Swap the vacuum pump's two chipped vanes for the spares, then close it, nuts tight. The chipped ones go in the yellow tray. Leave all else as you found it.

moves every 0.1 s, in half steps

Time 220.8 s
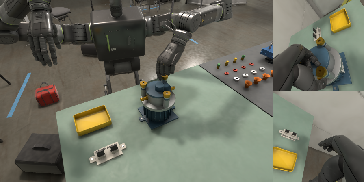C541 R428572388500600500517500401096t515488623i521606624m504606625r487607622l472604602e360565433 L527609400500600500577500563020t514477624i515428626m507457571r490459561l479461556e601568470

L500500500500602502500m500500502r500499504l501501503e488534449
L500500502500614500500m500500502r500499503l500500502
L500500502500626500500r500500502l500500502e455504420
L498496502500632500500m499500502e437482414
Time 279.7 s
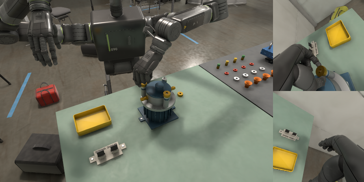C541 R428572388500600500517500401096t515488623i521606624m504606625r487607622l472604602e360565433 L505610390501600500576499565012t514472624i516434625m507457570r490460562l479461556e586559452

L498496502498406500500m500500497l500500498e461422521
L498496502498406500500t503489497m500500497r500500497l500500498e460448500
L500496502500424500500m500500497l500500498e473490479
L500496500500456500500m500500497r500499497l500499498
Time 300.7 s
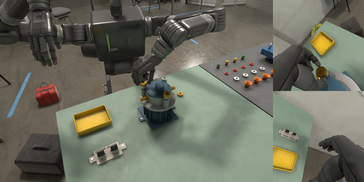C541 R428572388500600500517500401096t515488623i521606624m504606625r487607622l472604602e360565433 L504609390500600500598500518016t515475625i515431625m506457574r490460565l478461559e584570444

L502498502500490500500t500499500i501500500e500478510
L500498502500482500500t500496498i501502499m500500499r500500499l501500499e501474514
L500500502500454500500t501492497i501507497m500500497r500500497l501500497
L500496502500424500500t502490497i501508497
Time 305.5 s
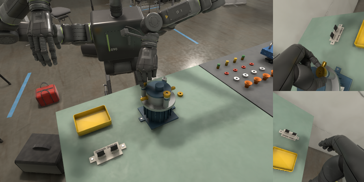C541 R428572388500600500517500401096t515488623i521606624m504606625r487607622l472604602e360565433 L504609390500600500524500597014t514474624i515434625m507456564r490458557l478458552e580550452

L500498502502570500500t500501500i500498500
L502498502500590500500t500502500i500498500e542564498
L504498502500596502500t500503500i500497500
L504500500500598502500i500498500
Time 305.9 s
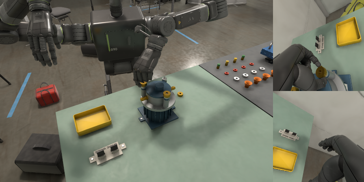C541 R428572388500600500517500401096t515488623i521606624m504606625r487607622l472604602e360565433 L504609390501600500571499571018t515477625i515431625m507456564r490459558l478459552e586561451

L502498500500598502500m500500504r500500503l500500502
L500498502500594502500i500499500m499500506r500500504l500500503
L498498504500562502500m499500506l500501503e481518471
Lm500500505r500500502l500500502
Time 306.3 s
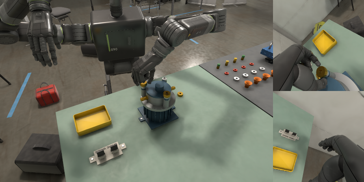C541 R428572388500600500517500401096t515488623i521606624m504606625r487607622l472604602e360565433 L504609390499600501598500520020t515478625i515429625m506456570r490459561l478460555e585570444

L502496504498506500500m500501503r500500502l500500502
L502498502m500500502r500500502
Lm500500502r500500502l501500502
Lt501499500i500499500r500500503l501501503
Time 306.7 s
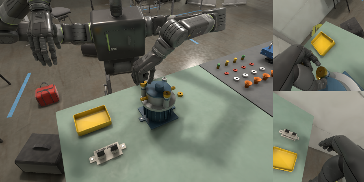C541 R428572388500600500517500401096t515488623i521606624m504606625r487607622l472604602e360564433 L504609390499600500598501518020t515478625i515429625m506457573r490459564l478460557e584570444

L500498502500498498500t501493500i500505500
L500498502500494498500t500488500i500511500
L500498502500492500500t500492500i500511500e500484508
L502498502500488500500t500497499i500500499e502478512
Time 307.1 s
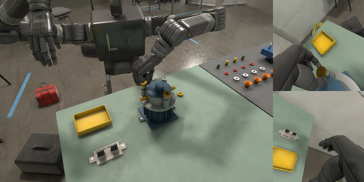C541 R428572388500600500517500401096t515488623i521606624m504606625r487607622l472604602e360564433 L504609390500600500598500521013t515474626i515435626m506457574r490459566l479461560e584568445

L502500502500466500500t501493497i501503498m500500498r500500498l500500498
L502500502500434500500t501488496i501507497m500500497r500500497
L500496502500414500500t502489497i501508498m500500497l501500497e504440542
L500496504498408500500t502488497i501509498m500500497r500500497
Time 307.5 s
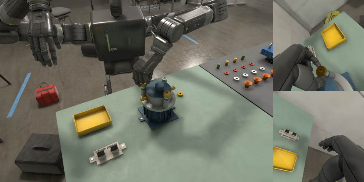C541 R428572388500600500517500401096t515488623i521606624m504606625r487607622l472604602e360564433 L505609390500600500583499555012t514472624i515434625m507456571r490459563l479461557e585559451

L498496502498410500500m500500497r500500497l501499497e473424531
L498496502500408500500m500500497r500500497e457424520
L498498502500406500500m500500497r500500497l500500498e466472489
L498496502500426500500m500500497r500500497l500500498e483512469
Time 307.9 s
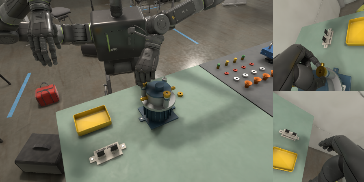C541 R428572388500600500517500401096t515488623i521606624m504606625r487607622l472604602e360565433 L505609390500600501536499593012t513472624i516434625m507456568r490459560l479460554e579547455

L498496500498460500500
L500496500t505489498m500500497r500499498l500499498
hold
hold
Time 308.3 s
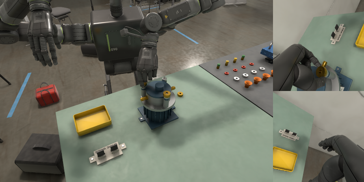C541 R428572388500600500517500401096t515488623i521606624m504606625r487607622l472604602e360565433 L505609390500600500519500598013t514473624i516435625m507456565r491459557l479459552e579550452

L498498502500508500500t503491498i501506498m500499499
L498498502500520500500t500497500i500502500m500500501
L498498502502550500500t500501500i500499500
L500498502502576500500t500501500i500499500e540558498
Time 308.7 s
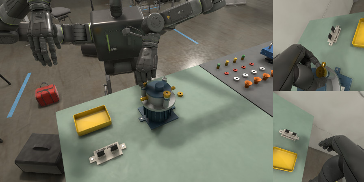C541 R428572388500600500517500401096t515488623i521606624m504606625r487607622l472604602e360565433 L504609390501600500533500594014t514474625i515434625m507456564r491459557l479459552e581552452

L502498500500592502500t500502500i500498500
L504498500500594502500t499502500i500498500
L502498500500598500500t499502499i500498500e511570470
L500498502500600500500t500502500m500500501r500501501l500501501
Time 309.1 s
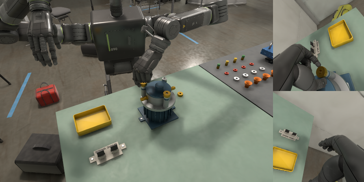C541 R428572388500600500517500401096t515488623i521606624m504606625r487607622l472604602e360564433 L505609390501600500583499556018t514477625i515431625m507456565r491459557l479459552e587565449

L500498502500590502500t501501500i500498500m500500505r500501504l500500503e481538461
L500498502500554502500m500500506l500501503
L500498504500520500500m500500506
L502498504500504500500i500499500m499500504r499499504l501502503
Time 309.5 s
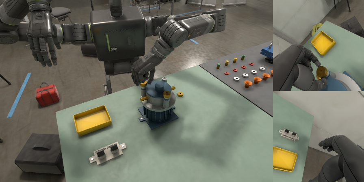C541 R428572388500600500517500401096t515488623i521606624m504606625r487607622l472604602e360564433 L504609390500600500598500518020t514478625i515429625m507457571r491460561l478460555e584570444

hold
Lm500500502r500499503l501501502
Lt501497500i500501500r500501503l500499503
L500498502500496500500t501492500i500506500r500501502l500499502
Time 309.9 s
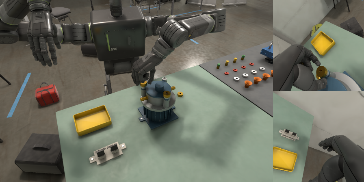C541 R428572388500600500517500401096t515488623i521606624m504606625r487607622l472604602e360564433 L505609390500600500598500518020t515477625i515429625m506457574r490459565l479462558e584570444

L500498504500494500500t500489500i500511500e500486504
L500498504500492500500t500498500i500510500e500480510
L500498502500488500500t500496498i500500499r500500499e500474512
L500500502500460500500t501491497i501504498m500500497r500500497l500500498
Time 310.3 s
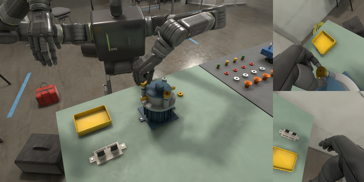C541 R428572388500600500517500401096t515488623i521606624m504606625r487607622l472604602e360565433 L504609390500600500597500523014t514474625i515435626m507457574r490460566l479461559e584567446

L502498502500428498500t502487496i501507497
L500496504498410500500i501507498m500500497r500500497l501500497e502436544
L500496504498408500500t503488498i501509498m500500497r500500497e489434536
L498496502498410502500m500500497r500500497l501499498
